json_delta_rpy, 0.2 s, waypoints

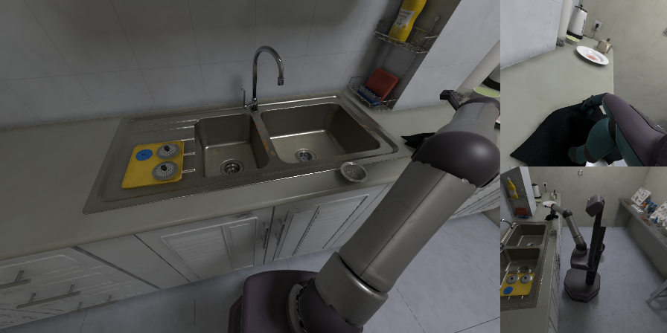R 574 -533 878, 27 0 -96, 25 -97 7, 73, tips 15 3 124, 24 91 125, 7 90 126, -10 40 66, -21 39 59. Base. Head 2 48. Camera 21 154 1335, 67 2 -74, 4 -100 0

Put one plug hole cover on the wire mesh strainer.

{"arm": {"position": {"x": -0.2, "y": 1.2, "z": -4.1}, "rotation": {"roll": -0.1, "pitch": 0.2, "yaw": 0.0}, "thumb": {"thumb_x": 0.2, "thumb_y": 0.2, "thumb_z": 0.4}, "index": {"index_x": 0.0, "index_y": 0.4, "index_z": -0.2}, "middle": {"middle_x": 0.1, "middle_y": 0.2, "middle_z": 0.0}, "ring": {"ring_x": 0.0, "ring_y": 0.0, "ring_z": 0.1}, "little": {"little_x": 0.3, "little_y": 0.0, "little_z": -0.2}}, "base": {"forward": 0.1, "left": -0.1, "turn_left": 0.0}, "head": {"pan": -0.4, "tilt": 0.0}}
